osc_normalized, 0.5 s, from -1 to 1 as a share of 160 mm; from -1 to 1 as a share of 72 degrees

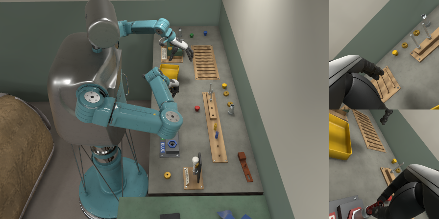R 373 114 125, 3 1 -100, 79 61 3, 3, tips 15 33 124, 16 56 126, 7 46 62. L 429 380 168, 0 0 -100, -100 0 0, 96, tips 15 12 123, 21 -106 124, 4 -106 125. Base. Camera 339 -998 1139, 0 71 -71, 100 -1 -1

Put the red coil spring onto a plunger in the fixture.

[0.000, 0.000, -0.065, 0.000, 0.000, 0.000, 0.99, 0.000, 0.000, 0.000, 0.000, 0.000, 0.000, 0.000, 0.000, 0.000, 0.000, 0.000, 0.000, 0.000, 0.000, 0.000, -1.00, 0.000, 0.000, 0.000, 0.000, 0.000, 0.000, 0.000, 0.000, 0.000, 0.000, 0.000, 0.000]
